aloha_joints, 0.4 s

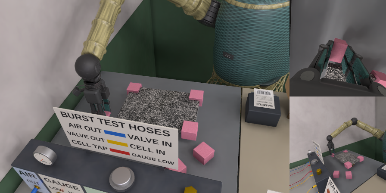R joints 130 15 32 78 -37 -65 86, 878 -130 109, -1 0 -100, -83 -56 1, 34. Torso joints 489. Base. Camera 1156 547 806, -44 -60 -67, -75 66 -9
[2.263, 0.255, 0.563, 1.359, -0.644, -1.142, 1.493, 0.30, 0.489, 0.000, 0.000, 0.000]

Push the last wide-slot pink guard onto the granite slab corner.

[2.225, 0.194, 0.585, 1.281, -0.627, -1.157, 1.536, 0.29, 0.490, 0.000, 0.000, 0.000]
